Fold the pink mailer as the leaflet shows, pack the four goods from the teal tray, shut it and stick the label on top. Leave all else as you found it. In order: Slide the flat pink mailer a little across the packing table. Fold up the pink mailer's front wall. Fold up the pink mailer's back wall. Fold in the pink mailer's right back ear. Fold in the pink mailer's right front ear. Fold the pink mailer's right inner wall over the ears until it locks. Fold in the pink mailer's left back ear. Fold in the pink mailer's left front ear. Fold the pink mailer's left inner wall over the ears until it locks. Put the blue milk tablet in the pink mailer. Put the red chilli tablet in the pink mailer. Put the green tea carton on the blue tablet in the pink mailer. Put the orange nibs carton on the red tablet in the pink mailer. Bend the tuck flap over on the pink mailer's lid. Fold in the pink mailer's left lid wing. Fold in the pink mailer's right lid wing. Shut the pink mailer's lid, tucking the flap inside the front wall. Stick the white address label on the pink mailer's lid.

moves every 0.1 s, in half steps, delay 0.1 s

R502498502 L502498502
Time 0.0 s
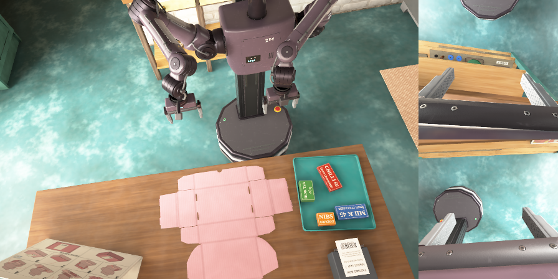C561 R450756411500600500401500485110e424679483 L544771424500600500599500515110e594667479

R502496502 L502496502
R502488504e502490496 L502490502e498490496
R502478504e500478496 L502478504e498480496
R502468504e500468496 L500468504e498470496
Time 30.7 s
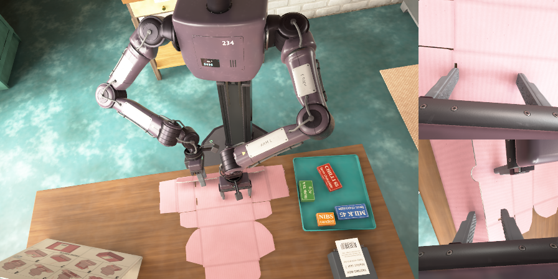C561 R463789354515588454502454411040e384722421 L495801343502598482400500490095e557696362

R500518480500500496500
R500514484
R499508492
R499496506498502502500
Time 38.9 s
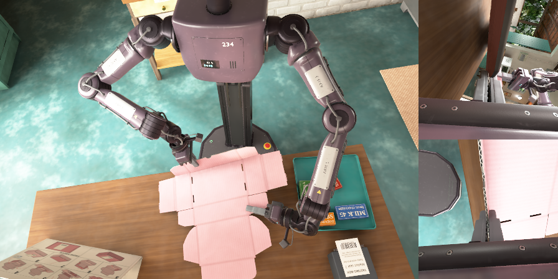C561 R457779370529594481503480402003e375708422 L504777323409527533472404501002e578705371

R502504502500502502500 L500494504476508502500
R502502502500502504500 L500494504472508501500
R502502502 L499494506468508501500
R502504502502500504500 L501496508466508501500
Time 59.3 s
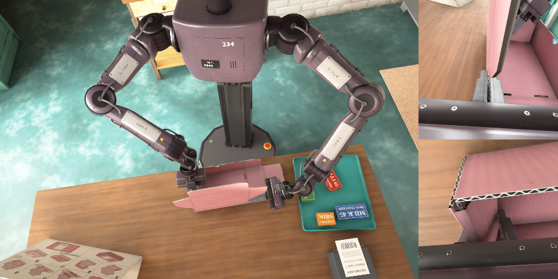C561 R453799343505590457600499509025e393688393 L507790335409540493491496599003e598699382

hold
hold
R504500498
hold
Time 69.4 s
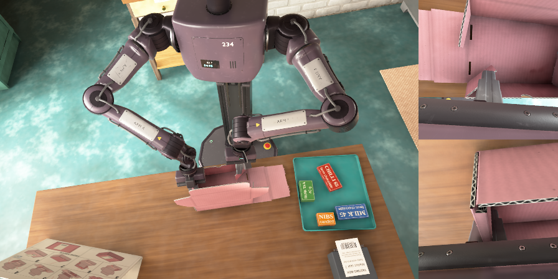C561 R453798343504588453600500510009e391691395 L500779361489596476401487491000e575685364

L563432492502502518500
L581454496506502523500e645476597
L584468500507504527500e640488628
L584474500507504529500e624500647
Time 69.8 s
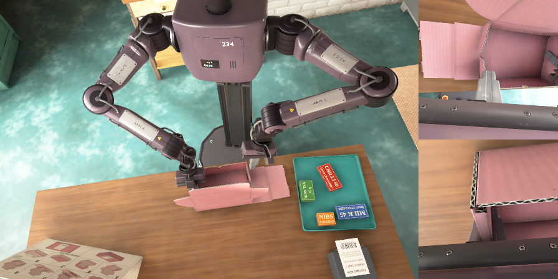C561 R453798343504588453600500510009e390691395 L518767360470593480406468492000e605679385

L588474501507504527500
R500502502499500494500 L590474501507504529500
R500502502499500488500 L593474499507504531500
R498502502500500484500 L582490500503502532500
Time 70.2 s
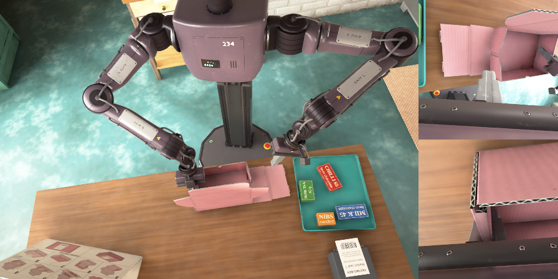C561 R453798343507588453599497510009e389691396 L536762360452586485414450492000e622681419

R498502502500500480500 L568512503499498534500
R498502502498500478500 L552530505495496534500
R498502502498500480500 L540542506491496533500
R498502502500500480500 L520548504487492527500
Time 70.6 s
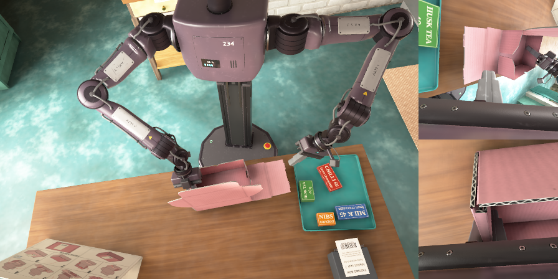C561 R453798343520587454598482510009e384691401 L548767360431570481430429493000e623681435

R496504502500500480500 L496552502486488517500
R496502502498502480500 L470542499487486507500
R496502502498502482500 L452526497488486501500e500500460
R498502502497500488500 L446512497490486499500e500500458
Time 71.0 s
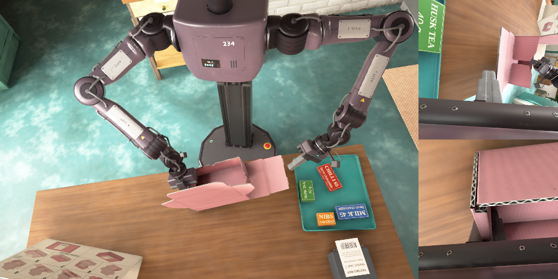C561 R452798343532584455595468508009e380692405 L544777359428562468436423494000e623681430

L450502497492490499500e500502464
L466496499494494499500e498502478
hold
hold
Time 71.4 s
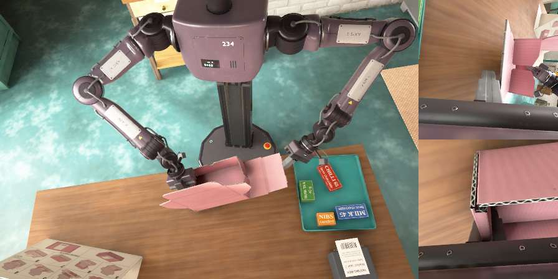C561 R452798343534583456594466509009e379692406 L537777359430561462436423494000e623681425

R500504502497500506500 L492502503500500502540
R502504502497500514500 L484506500500500504540
R502504502494500518500 L482508498500500504540
R502504502494500520500 L480506500500500504540
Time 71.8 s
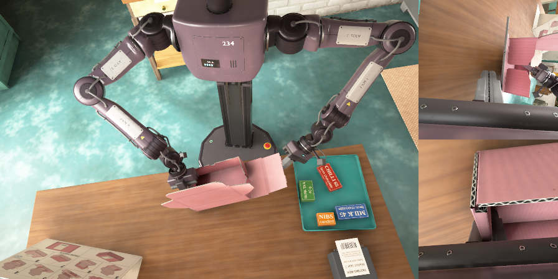C561 R452798343525586455597476509009e381691404 L534779358429559462438422494022e622682422

R502504502494500520500 L478508500500500504531
R502504502494500520500 L474510499500500504500
R502504502494500520500 L470512499499500506500
R502504502494498520500 L466514497499500506500
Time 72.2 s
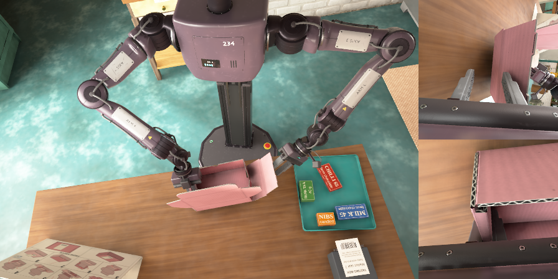C561 R453798343514588454599489509009e386691399 L529781358427557462441420494045e621685416

R502504502496498518500 L464512496500500504500e489520467
R502504502494498516500 L464510496498500504500
R502504502495498510500 L458506498497500506500
L452502495499500506500
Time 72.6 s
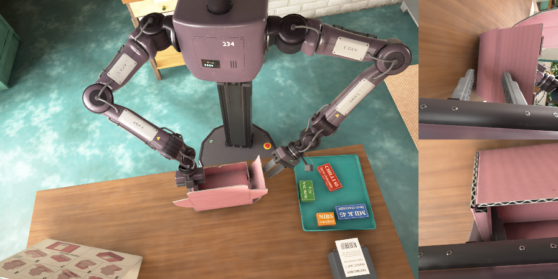C561 R453798343504588453600500509009e390692395 L521783357424553462444417495045e618689409

L454500495500498502500
L458498496498498498500
L462496494499496494500
L469494493499496490500
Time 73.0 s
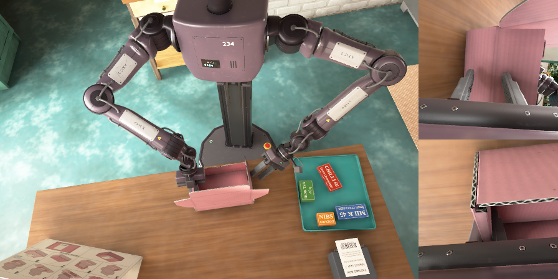C561 R453798343504588453600500509009e390692395 L513783356426554460444418495045e615693403

L473494491497496486500
L475494487498496480500
L479498486499496472500
L483502486498496464500
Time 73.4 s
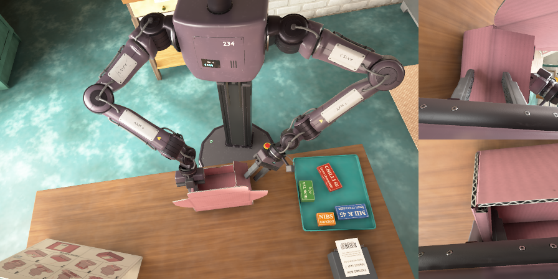C561 R452798343503588453600501508009e390692395 L509783353436564458432427494045e612693398

L489506487498496462500
L493508487500496462500
L495508487500496460500
L497510488498496460500e444500432
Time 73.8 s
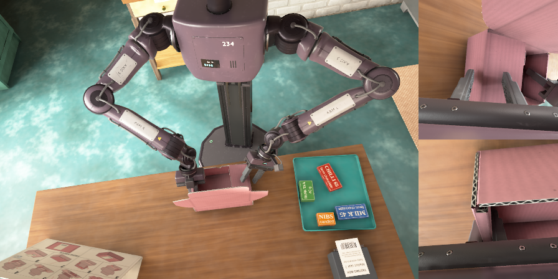C561 R452798343503588453600501508009e390692395 L506784351457579456414449492046e606694388

L499514488500496462500
L501518488499498466500
L501520488499498470500
L503518490501498474500
